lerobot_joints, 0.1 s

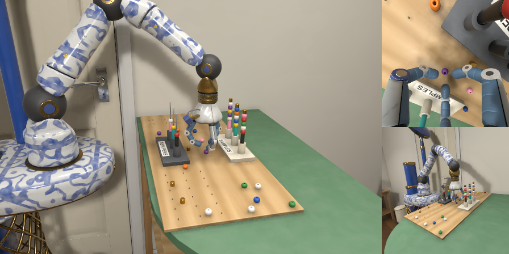R joints -22 33 -37 102 24 53 -121, 518 -47 34, 0 0 -100, -11 99 0, 29, tips 0 -23 132, 20 11 133, -20 11 132. Torso joints 488. Base. Camera 275 -876 446, 21 90 -37, 97 -22 1
{"j1.pos": -22.4, "j2.pos": 33.1, "j3.pos": -37.1, "j4.pos": 102.3, "j5.pos": 24.1, "j6.pos": 52.8, "j7.pos": -121.5, "grip.pos": 21, "thumb_x.pos": 0.0, "thumb_y.pos": -22.6, "thumb_z.pos": 132.3, "index_x.pos": 19.9, "index_y.pos": 11.0, "index_z.pos": 132.7, "middle_x.pos": -19.7, "middle_y.pos": 11.5, "middle_z.pos": 132.4, "t1.pos": 488.1, "forward.pos": 0.0, "left.pos": 0.0, "turn_left.pos": 0.0}

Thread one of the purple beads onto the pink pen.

{"j1.pos": -21.8, "j2.pos": 34.0, "j3.pos": -36.4, "j4.pos": 102.4, "j5.pos": 24.6, "j6.pos": 51.8, "j7.pos": -121.8, "grip.pos": 19, "thumb_x.pos": 0.0, "thumb_y.pos": -19.6, "thumb_z.pos": 132.3, "index_x.pos": 16.9, "index_y.pos": 10.0, "index_z.pos": 132.7, "middle_x.pos": -17.7, "middle_y.pos": 10.4, "middle_z.pos": 132.4, "t1.pos": 488.0, "forward.pos": 0.0, "left.pos": -0.1, "turn_left.pos": 0.0}
